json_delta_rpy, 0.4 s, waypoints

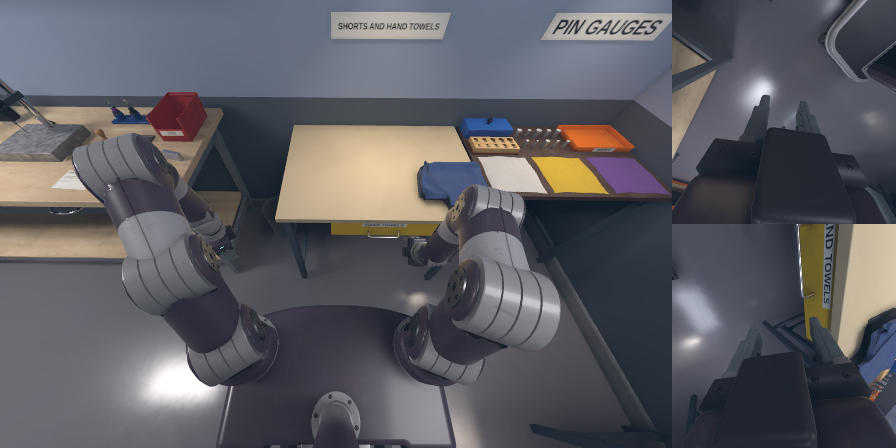R 409 -275 825, 51 0 -86, 86 0 51, 70. L 366 364 898, 1 0 -100, -87 -50 -1, 40. Base. Head 0 56. Camera 13 0 1594, 56 0 -83, 0 -100 0

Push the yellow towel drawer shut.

{"right": {"position": {"x": -1.1, "y": -1.8, "z": 1.3}, "rotation": {"roll": 0.0, "pitch": 0.6, "yaw": 0.0}}, "left": {"position": {"x": 0.2, "y": 0.2, "z": -0.1}}}
